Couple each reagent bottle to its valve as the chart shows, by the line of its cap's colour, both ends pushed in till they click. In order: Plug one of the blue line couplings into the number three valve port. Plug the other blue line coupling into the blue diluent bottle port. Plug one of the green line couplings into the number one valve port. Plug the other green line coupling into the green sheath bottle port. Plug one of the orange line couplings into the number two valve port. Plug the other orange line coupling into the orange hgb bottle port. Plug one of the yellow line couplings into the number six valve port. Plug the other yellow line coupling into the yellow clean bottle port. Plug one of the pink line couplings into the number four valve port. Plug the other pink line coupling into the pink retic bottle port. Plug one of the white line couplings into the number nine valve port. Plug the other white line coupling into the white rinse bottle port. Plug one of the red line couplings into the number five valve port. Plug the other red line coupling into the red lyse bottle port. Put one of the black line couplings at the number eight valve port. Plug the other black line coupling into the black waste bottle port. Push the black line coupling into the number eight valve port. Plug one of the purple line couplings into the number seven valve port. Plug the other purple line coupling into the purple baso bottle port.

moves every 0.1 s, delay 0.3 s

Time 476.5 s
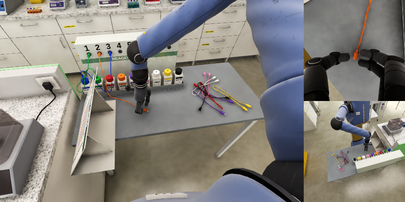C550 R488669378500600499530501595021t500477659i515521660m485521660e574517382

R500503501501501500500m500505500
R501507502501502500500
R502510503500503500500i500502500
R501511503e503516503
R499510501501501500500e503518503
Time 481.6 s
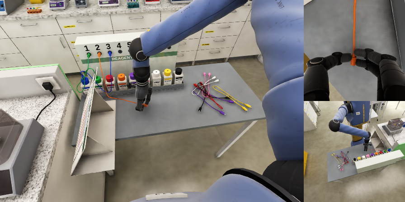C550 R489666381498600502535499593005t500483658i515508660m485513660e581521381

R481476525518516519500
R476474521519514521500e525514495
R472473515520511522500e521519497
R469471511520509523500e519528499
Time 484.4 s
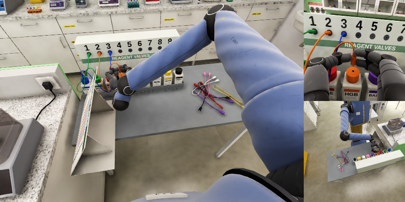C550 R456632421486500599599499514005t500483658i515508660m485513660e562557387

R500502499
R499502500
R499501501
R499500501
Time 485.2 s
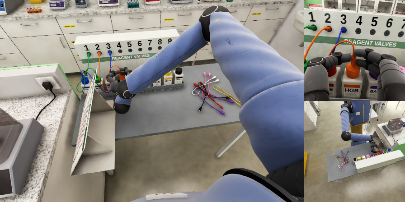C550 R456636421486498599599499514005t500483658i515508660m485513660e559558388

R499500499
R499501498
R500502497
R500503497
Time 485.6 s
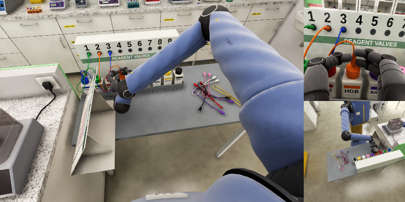C550 R456636421486498599599499514005t500483658i515508660m485513660e558557388

R499503497
R499504498
R500504498
R500505499
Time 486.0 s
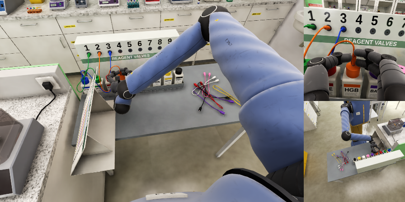C550 R456637421486498599599499514005t500483658i515508660m485513660e558558388

R499506500
R499506500500500500500
R499507499500500499500
R498508499501500494500
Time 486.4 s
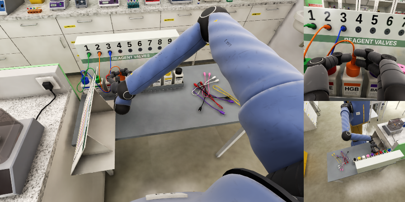C550 R456637421486498599599499514005t500483658i515508660m485513660e558558388

R497508500502500490500
R498507499501500493500
R499506499500500497500
R499504499
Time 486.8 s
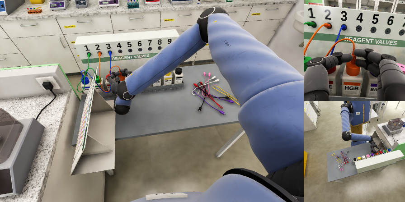C550 R456638421486498599599496514004t500483658i515507660m485513660e557559388

R499501499
R499499499
R499499499501500500500
hold
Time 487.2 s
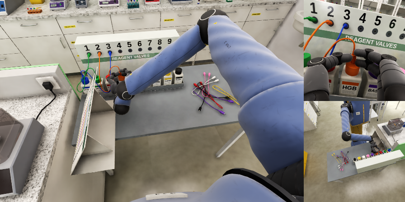C550 R455638422486499599598489514004t500483658i515508660m485512660e558561388

hold
Rt500511494i500491495m500492496
Rt500504497i500500498m500498498
Rt500497500i500510500m500506500
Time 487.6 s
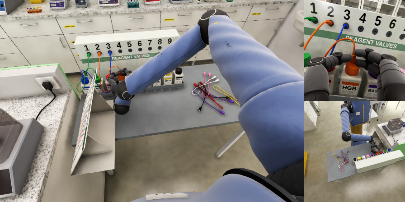C550 R455638421486499599598489514004t500483658i515508660m485512660e558560388

Rt500494501i500513500m500508500
Rt500493501i500513500m500509500
Ri500507500m500508501
Rt500498500m500506501
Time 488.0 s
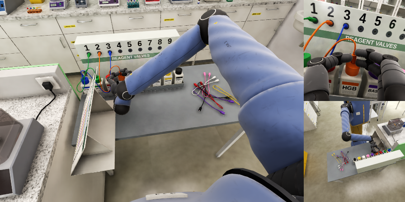C550 R455638421486499599598489514008t500483658i515512660m485515659e558560388

Rm500504501
R499498499t500501500i500499500m500502501
hold
Rm500498500
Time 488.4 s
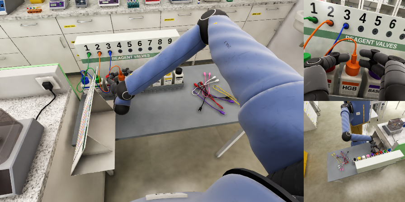C550 R456638421486499599598489514023t500477659i515522660m485523660e558560387

Rm500497500
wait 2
R500498499500500501500
R500496499499500502500
R500495499499500502500e501494501
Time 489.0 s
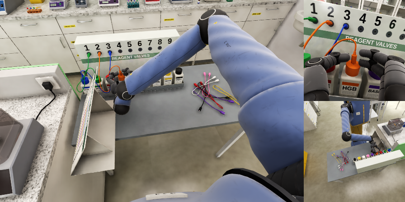C550 R455638421486499599598489514021t500478659i515521660m485522660e558560387

R500495500499500502500
hold
hold
hold
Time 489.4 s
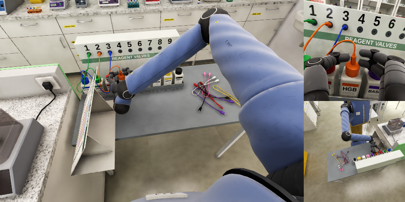C550 R456637421486499599599492514021t500478659i515521660m485521660e559560387

Rt500504500i500496501m500495500
hold
Rt500504500i500495500m500495500
Rt500504500i500494500m500495500
Rt500498500i500494500m500495500
Ri500495500m500495500
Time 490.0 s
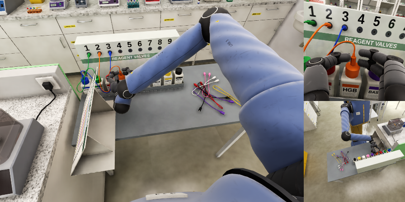C550 R456637421486500599599493514016t500480659i515518660m485518660e559559387

Ri500494500m500500499
Ri500494500
Ri500495500
Ri500494500
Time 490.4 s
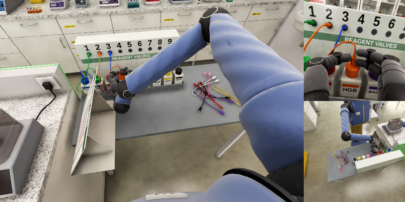C550 R456637421486500599599493514010t500480659i515512660m485514661e559559388

Rt500504499i500498498m500498499
Rt500508497i500495496m500495498
Rt500509497i500495496m500494498
hold
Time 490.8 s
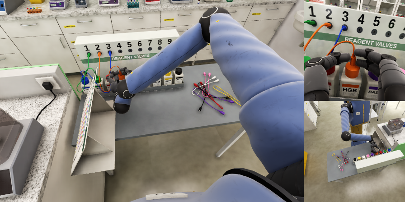C550 R456637421486500599599493514009t500479659i515507661m485515660e559559387

Rt500508496i500493496m500495498
Rt500509496i500492496m500493498
Rt500508496i500493496m500494497
Rt500505498i500495498m500496499
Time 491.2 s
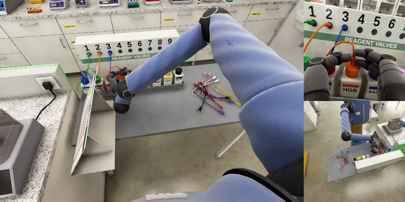C550 R456637421486500599599493514005t500482658i515507660m485513659e559559388

R499499499500500500500t500504498i500496498m500497499
hold
hold
hold
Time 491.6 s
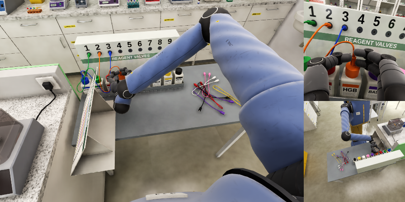C550 R456637421486500599599493514005t500483659i515507661m485513660e559559388

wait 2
R500500498500500502500
R500502498499500503500
R500503499499500503500
R501504499498500503500
R500505500495500501500
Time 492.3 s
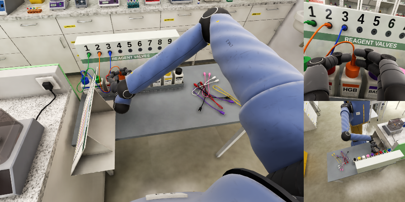C550 R456637421486500599599494514005t500482659i515507661m485513660e559559388

R499505501494500499500
R500504499499500500500
R500505498505500501500
R499506497508500501500t500505498i500494497m500496498
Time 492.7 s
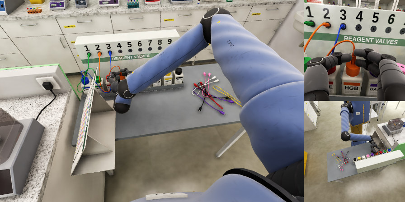C550 R456638422486504599599499514005t500483658i515507661m485513660e562560388

R499506496508500500500
R500506498504500499500t500506497m500495498
R499505499499500498500
R500505499498500498500t500507497i500493496m500494498
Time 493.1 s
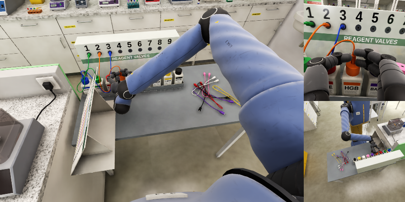C550 R456638422486498599599499514005t500482659i515507661m485513660e556559388

hold
R499502499t500508496i500492495m500494497
R499499499
R499498499t500509495i500491495m500493497
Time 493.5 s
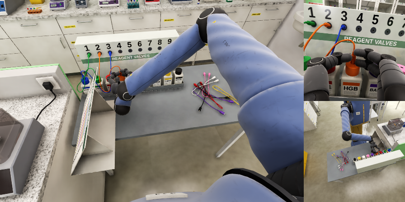C550 R456638422486498599599496514005t500483659i515507661m485512660e557559388

R499497499
hold
Rt500511494i500490494m500492496
hold
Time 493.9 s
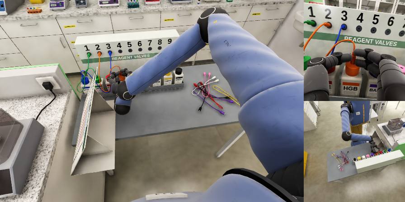C550 R456638421486498599599496514005t500483659i515507661m485512660e558559388

hold
Rt500510494i500491494m500493496
Rt500504497i500500497m500499498
Rt500497500i500510499m500507500
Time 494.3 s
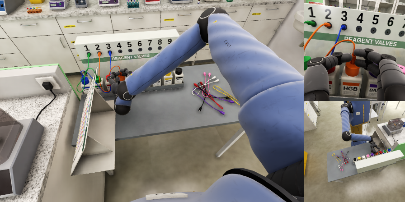C550 R456638421486498599599496514004t500483659i515507661m485512660e558559387

Rt500494500i500513499m500509500
Rt500493501i500513500m500509501
Ri500507500
Rt500499500m500502500
hold
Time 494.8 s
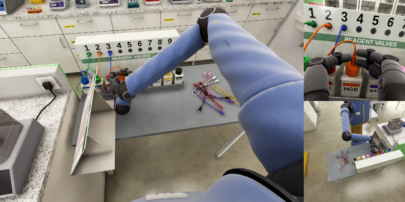C550 R456638421486498599599496514015t500480658i515517660m485518660e558559388

Rm500499500
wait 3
R499498499500500497500
R499497499500500494500
R499497499500500493500e503499499
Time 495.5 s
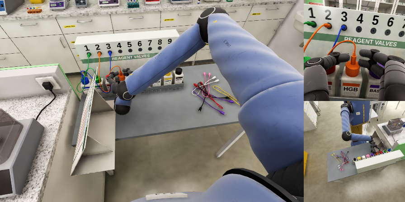C550 R456638421486498599599496514021t500477658i515521660m485521660e557559388

R499497499499500494500
hold
R499498499500500499500
R499499499
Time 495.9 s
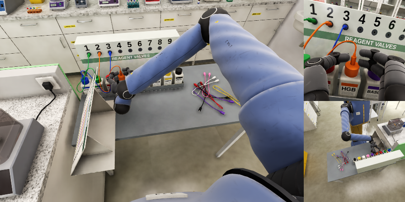C550 R456637421486500599598487514021t500477658i515521660m485521660e560560387

hold
Rt500504500i500496500m500496500
Rt500505500i500495500m500495500
Rm500495500
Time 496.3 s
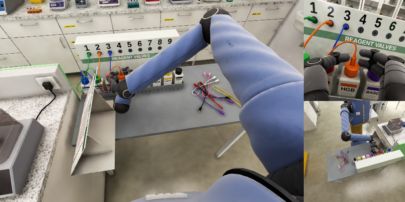C550 R456637421486500599598486514021t500477658i515521660m485521660e560560387

Rt500504500i500495500m500495500
Rt500503500i500495500m500495500
Rt500498500i500495500m500495500
Ri500495500m500499500
